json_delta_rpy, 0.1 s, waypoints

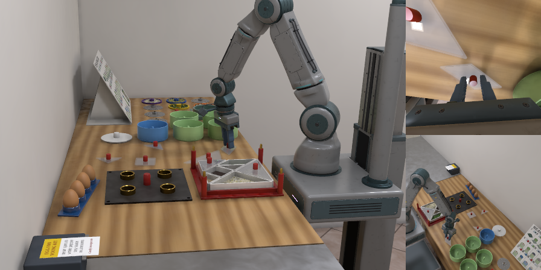R 291 -277 24, -14 -4 -99, 28 -96 0, 28. Base. Camera 672 1470 609, -15 -94 -30, -99 15 2

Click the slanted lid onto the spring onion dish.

{"arm": {"position": {"x": 0.3, "y": -0.2, "z": -0.1}, "rotation": {"roll": 0.0, "pitch": -0.5, "yaw": -0.1}, "grip": 0.00}, "base": {"forward": 0.2, "left": 0.0, "turn_left": -0.1}}
